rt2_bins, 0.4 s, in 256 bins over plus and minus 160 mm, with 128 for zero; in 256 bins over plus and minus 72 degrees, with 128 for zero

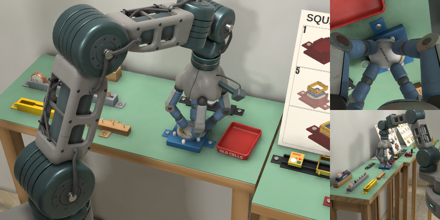R 365 -424 46, -1 13 -99, 3 99 13, 34, tips 0 -27 156, 27 0 156, 0 26 155, -26 0 156. Camera -573 -354 847, 78 0 -63, -4 -100 -5

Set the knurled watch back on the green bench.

0 128 128 136 128 128 128 225 128 131 127 124 128 126 128 124 126 132 128 126
